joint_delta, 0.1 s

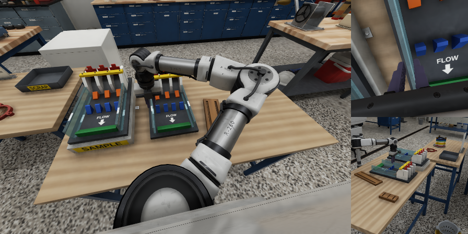R joints 56 107 -85 114 -72 87 59, 676 31 84, 0 0 -100, 0 -100 0, 18. Torso joints 523. Base. Head -10 52. Camera 245 -14 508, 61 -11 -78, -18 -98 0

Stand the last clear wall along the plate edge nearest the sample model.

R512532556475552543513500 B500500500
